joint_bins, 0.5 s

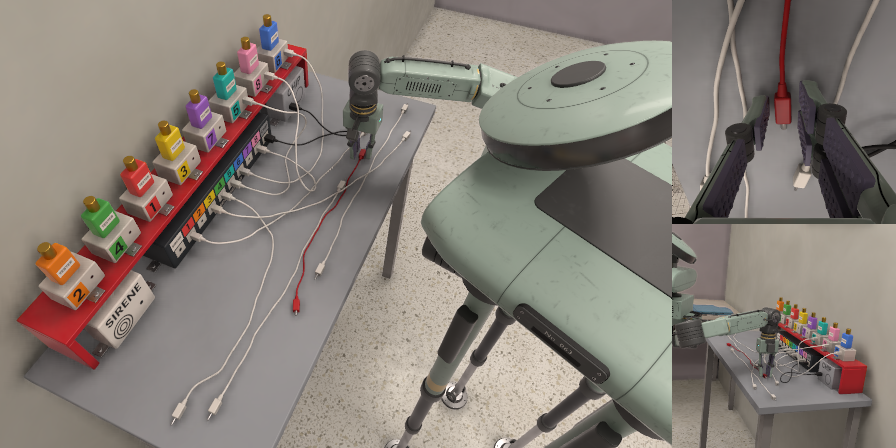R joints 78 105 -72 121 109 -98 110, 605 -106 22, 3 -6 -100, 90 44 0, 24. Torso joints 600. Base. Camera -11 538 894, 45 -40 -80, -67 -74 0

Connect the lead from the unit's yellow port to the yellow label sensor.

129 136 138 122 135 120 133 51 128 128 128 128
